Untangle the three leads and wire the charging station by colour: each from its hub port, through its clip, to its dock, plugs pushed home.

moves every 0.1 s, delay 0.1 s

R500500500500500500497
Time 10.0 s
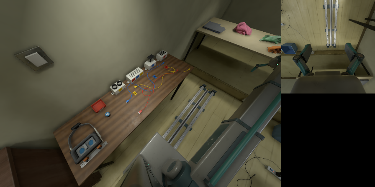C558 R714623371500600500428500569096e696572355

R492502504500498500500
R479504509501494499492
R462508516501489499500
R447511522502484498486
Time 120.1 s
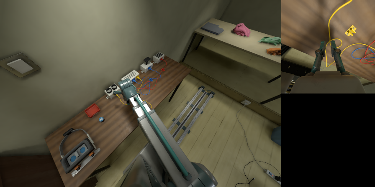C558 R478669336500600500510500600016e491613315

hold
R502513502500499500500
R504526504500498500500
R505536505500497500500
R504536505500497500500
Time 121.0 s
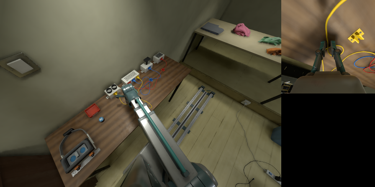C558 R480684338500600500507500600016e493625317

hold
R500500500500500500484
hold
hold
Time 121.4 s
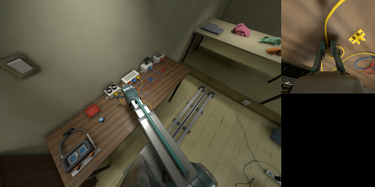C558 R480685338500600500507500600016e493626317

hold
hold
hold
hold
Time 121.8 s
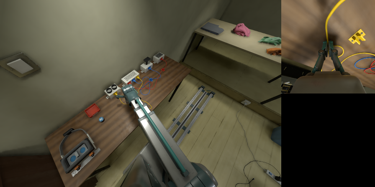C558 R480685338500600500507500600002e493626317

hold
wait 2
R500500500500500500512
hold
hold
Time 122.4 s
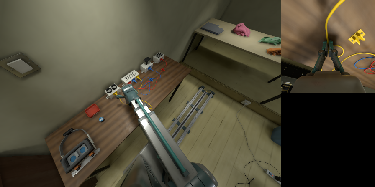C558 R480685338500600500507500600002e493626317

hold
hold
hold
R502498500
R506494500
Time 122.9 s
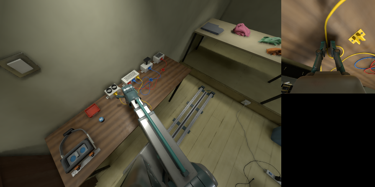C558 R480685338500600500507500600014e493626317

R507493499
R505494499
hold
hold
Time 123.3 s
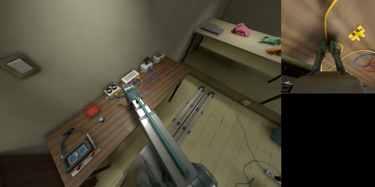C558 R482683338500600500507500600014e494625317

hold
R500502499
R500504497500500500486
R500504497
hold
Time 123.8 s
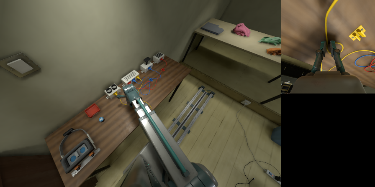C558 R482684338500600500507500600013e494625316

hold
hold
hold
R502491507500495497500
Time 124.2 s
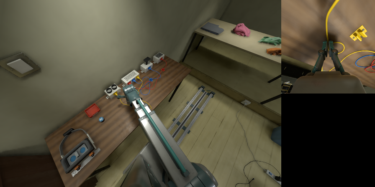C558 R482684337500600500507500600003e494625316

R505484515500489493500
R508483529500480491500
R510488540501472490500
R509494545501468491500
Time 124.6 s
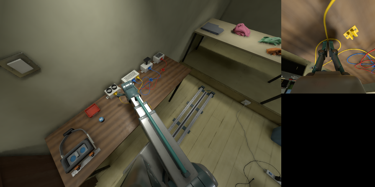C558 R483679343507600501491500600003e492622320

R504497544502466492500
R498499539503466493500
R492500533504466494500
R490501526504469495500
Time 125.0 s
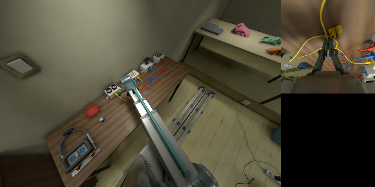C558 R484678358515599507453500588003e489622331

R490502520503475496500
R494501512502484498500
R497501506
hold
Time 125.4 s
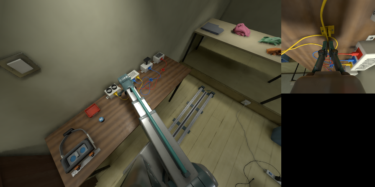C558 R481679365516598515431500572003e485622334

hold
hold
hold
hold
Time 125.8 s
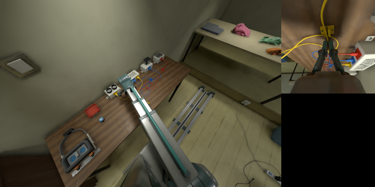C558 R481679365515598515430500572003e485623334

hold
hold
hold
hold
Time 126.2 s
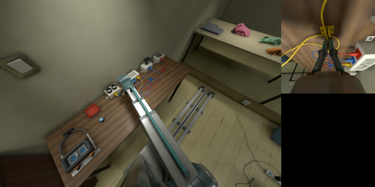C558 R481679365515598515430500572003e485623334

hold
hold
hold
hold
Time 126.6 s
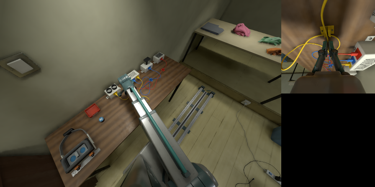C558 R481679365515598515430500572003e485623334

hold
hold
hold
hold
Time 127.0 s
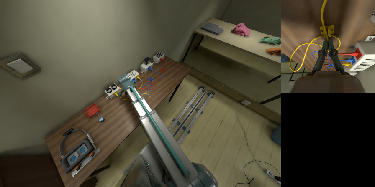C558 R481679365515598515430500572003e485623334

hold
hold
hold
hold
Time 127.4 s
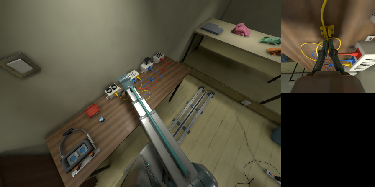C558 R481679365515598515430500572003e485623334

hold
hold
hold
R501506500503504496500
R501513500505508493500
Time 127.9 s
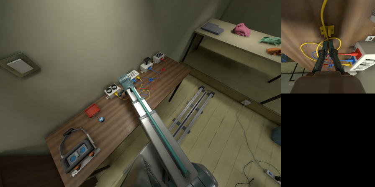C558 R481679365515598515430500572003e485623334

R501518499505507494500
R500517500
R500511500
hold
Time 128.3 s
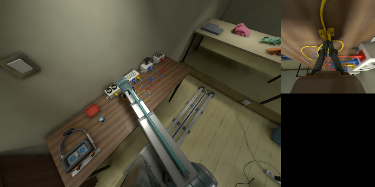C558 R481684365522596519436500577003e482628333

hold
hold
R500501500500500500516
hold
hold
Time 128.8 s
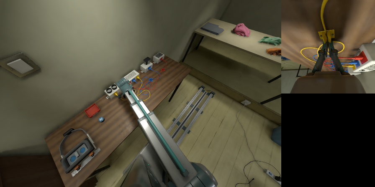C558 R481685365522596519436500577005e482629333

hold
hold
hold
hold
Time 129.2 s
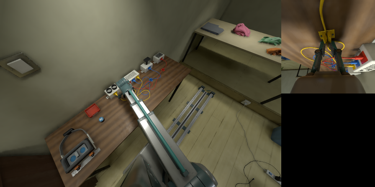C558 R481685365523596519436500577018e482629333

hold
R500498500
R500495500
R500491500
R500488500
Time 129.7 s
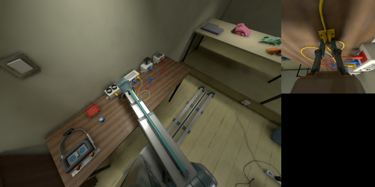C558 R481684364522596519436500577019e482628332

R500483500
R500478500
R500475500
R500477500
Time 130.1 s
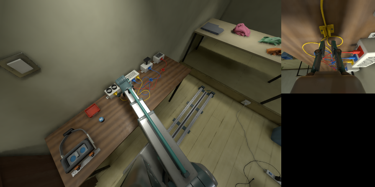C558 R481678365522596519436500577019e482624332

R500485500
hold
R500498500
hold
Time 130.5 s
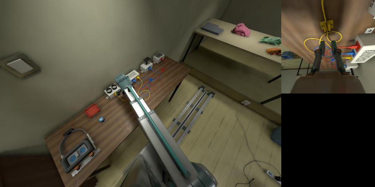C558 R481673365522596519436500577019e482618332

hold
R500485500
R498470496500499500508
R492460481500493500500
R484460462499486501518
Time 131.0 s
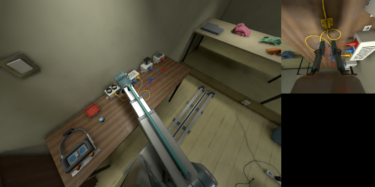C558 R481667364522596519435500576020e482615332

R476466445499480501500
R472472435499476501511
R471476431498475501500
R471478430498474501513
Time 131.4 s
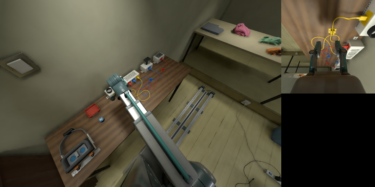C558 R473655346516596523419500559047e480604316

R471479432498475501500
R473480437498477501508
R477483448498481501500
R483488461498486501500
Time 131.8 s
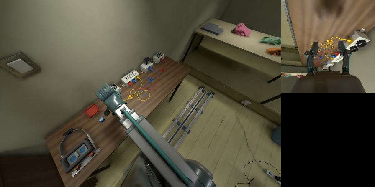C558 R464648323509596525406500533060e477598294

R490493477499492500500
R495497490499496500500
hold
R500500500
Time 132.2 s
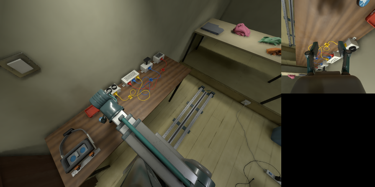C558 R461645314506597524403500524060e476596285

hold
hold
hold
hold
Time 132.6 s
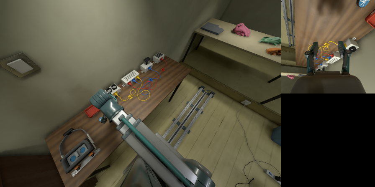C558 R461645314506597524403500524060e476596285

hold
hold
hold
hold
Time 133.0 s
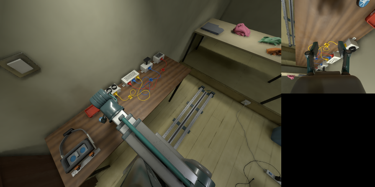C558 R461645314506597524403500524060e476596285

done
